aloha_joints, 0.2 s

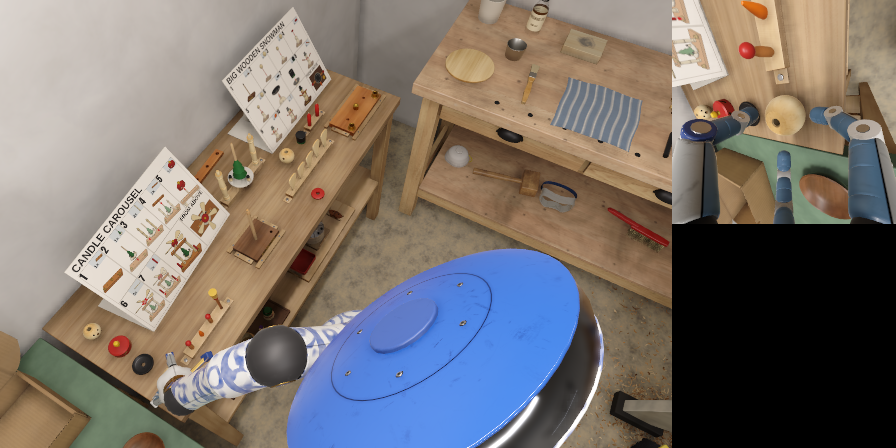R joints -79 37 -17 110 -42 23 -55, 364 420 65, 49 8 -87, -82 37 -43, 67, tips 0 -41 147, 36 21 147, -36 21 147. Torso joints 539. Base. Camera -103 286 1281, 39 -33 -86, -64 -76 0
[-1.381, 0.647, -0.294, 1.923, -0.733, 0.393, -0.958, 0.47, 0.000, -0.041, 0.147, 0.036, 0.021, 0.147, -0.036, 0.021, 0.147, 0.539, 0.000, 0.000, 0.000]

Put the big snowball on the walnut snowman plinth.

[-1.359, 0.681, -0.284, 1.900, -0.731, 0.383, -0.967, 0.47, 0.000, -0.041, 0.147, 0.035, 0.021, 0.147, -0.036, 0.021, 0.147, 0.539, 0.000, 0.000, 0.000]
